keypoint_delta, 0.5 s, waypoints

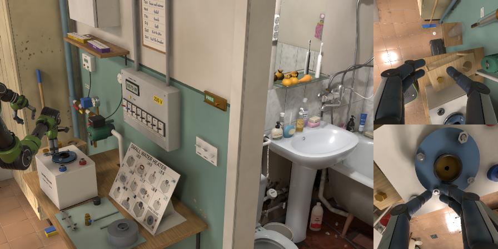R -662 969 1864, 0 100 -1, 37 -1 -93, 12, tips 0 -16 146, 12 14 147, -12 14 147. L -867 886 2089, 11 94 33, 91 -22 35, 42, tips 0 30 146, 12 -28 146, -12 -29 147. Base. Camera 1207, 0 40 92, 100 -1 0

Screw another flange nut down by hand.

R499502499490500472511500534t500506500i500494500m500494500 L500500500505500502496502499t500500499i500500500m500500500 B500500500
